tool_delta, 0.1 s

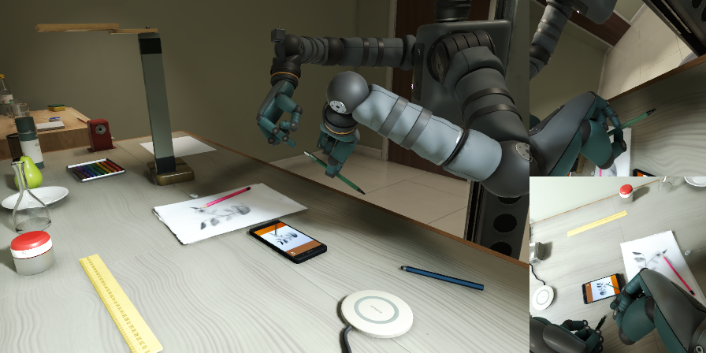R 46 190 772, 45 69 -57, -87 49 -10, 0, tips 21 44 81, 18 48 125, 6 44 74, -10 40 67, -22 39 60. L 123 252 740, -29 93 24, -43 10 -90, 0, tips 18 -37 106, 19 -53 108, 6 -45 65, -10 -42 58, -22 -41 53. Camera 363, -1 32 95, 100 4 0

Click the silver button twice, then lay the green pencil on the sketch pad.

R500498499t501500499i500500500m500500500r500500500l500500500 L500500500500500500501t502481488i504519485m500500500r500500500l500500500
